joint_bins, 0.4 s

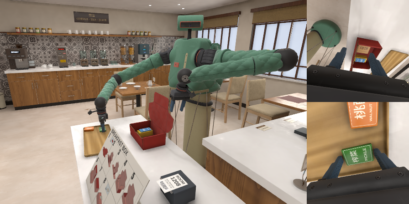R joints 58 38 -77 90 -115 82 70, 805 -190 870, 1 0 -100, -34 -94 0, 84. L joints 111 77 -120 128 -85 68 122, 582 367 1125, 3 -22 -97, 96 -26 9, 60. Torso joints 838. Base. Camera 1375 1091 1499, -62 -73 -29, -76 65 0

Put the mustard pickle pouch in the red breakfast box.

128 128 128 128 128 128 128 183 128 128 128 128 128 128 128 140 128 128 128 128
